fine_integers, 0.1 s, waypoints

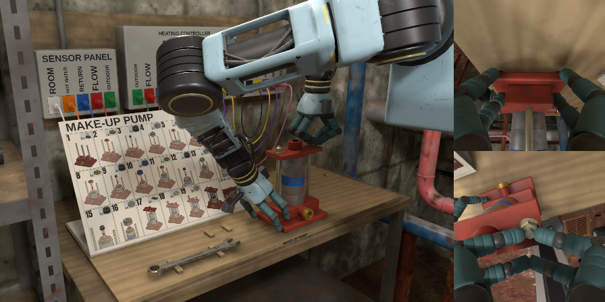R 348 -97 199, 0 0 -100, -51 -86 0, 8, tips 19 -12 109, 19 12 109, -19 5 107, -19 -6 107. L 394 15 43, -12 -53 -84, 97 -23 0, 73, tips 19 45 131, 19 -45 131, -19 -38 132, -19 37 133. Base. Camera -110 757 464, 63 -73 -28, -76 -65 0
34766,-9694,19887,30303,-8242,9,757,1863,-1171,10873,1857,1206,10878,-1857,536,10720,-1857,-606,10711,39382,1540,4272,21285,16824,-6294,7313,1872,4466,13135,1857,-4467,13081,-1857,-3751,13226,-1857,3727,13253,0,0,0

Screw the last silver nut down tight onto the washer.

34478,-10944,19837,31319,2175,-1,1556,1863,-1584,10864,1857,1603,10875,-1857,959,10750,-1857,-959,10739,39384,1492,4217,21473,16745,-6253,7330,1904,4465,13131,1857,-4499,13079,-1857,-1883,12993,-1857,1780,13001,28,18,4
